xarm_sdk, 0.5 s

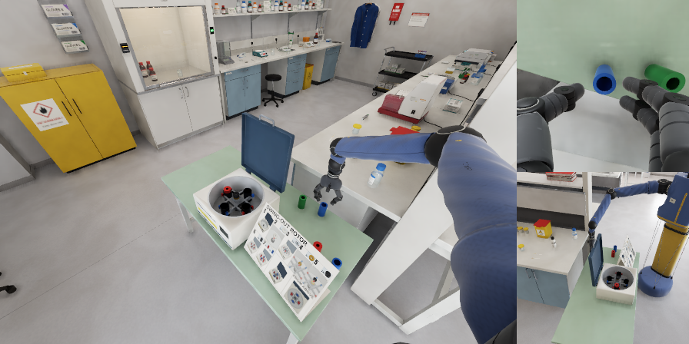R 848 -554 143, -1 0 -100, 68 73 -1, 53, tips 0 -38 177, 15 37 179, -15 37 178. Base. Head -11 40. Camera 143 -26 1024, 75 -14 -65, -19 -98 0
arm.set_servo_cartesian([848.0, -554.4, 142.8, -179.4, -0.2, 136.9])
arm.set_gripper_position(294)
arm.move_thumb(0.0, -38.3, 176.7)
arm.move_index(15.2, 37.2, 178.5)
arm.move_middle(-15.2, 36.6, 178.0)
base.move(0.0, 0.0, 0.0)
head.move(-11.0, 40.0)

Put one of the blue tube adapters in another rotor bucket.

arm.set_servo_cartesian([850.8, -556.0, 127.1, -179.5, 0.2, 136.9])
arm.set_gripper_position(295)
arm.move_thumb(0.0, -38.4, 176.7)
arm.move_index(15.2, 37.5, 178.5)
arm.move_middle(-15.2, 36.8, 178.0)
head.move(-10.9, 40.0)
